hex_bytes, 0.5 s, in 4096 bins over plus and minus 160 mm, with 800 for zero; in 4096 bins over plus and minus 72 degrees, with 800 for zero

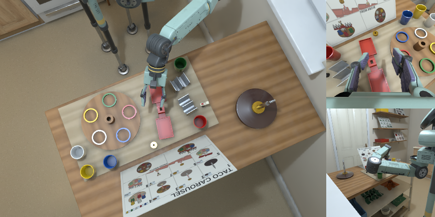R -41 984 199, -11 72 -68, -99 -2 15, 62. Base. Camera 1120, 0 99 17, 100 0 0

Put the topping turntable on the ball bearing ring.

90DDB29DE6E68119427BA800800800
